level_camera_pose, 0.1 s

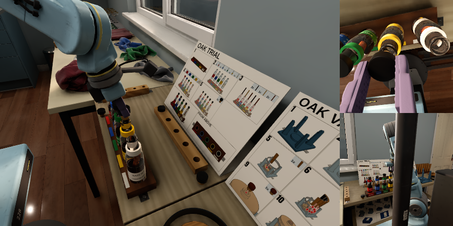R -105 264 361, 23 97 10, 42 0 -91, 30. Base. Camera 477, 1 60 80, 100 -1 0
R474566340523597510542500409030 B500500500

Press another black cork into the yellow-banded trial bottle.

R474567340524597510542499409000
